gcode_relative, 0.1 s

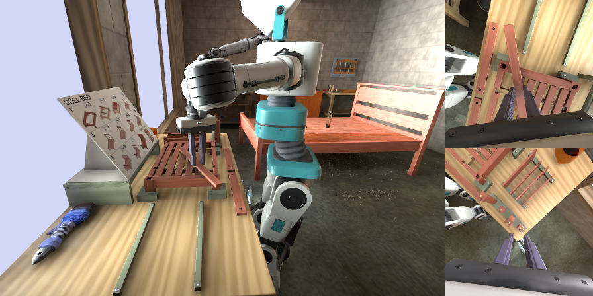R 420 -380 254, 0 0 -100, 80 -60 0, 30. L 329 242 107, 0 1 -100, 76 65 1, 23. Base. Camera 99 896 425, 19 -91 -36, -98 -21 1

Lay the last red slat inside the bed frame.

T2 G91 G1 X-3.2 Y-26.3 Z-0.2 A-0.2 B0.4 C-4.9 S0.0
